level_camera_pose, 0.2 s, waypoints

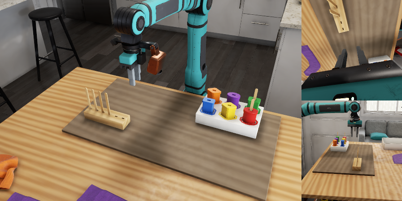R -79 559 903, 1 100 0, 43 0 90, 30. Camera 1652, -2 59 81, 100 4 0
R480640476501600500543500590030

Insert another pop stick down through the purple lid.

R461644478500600500543500590030
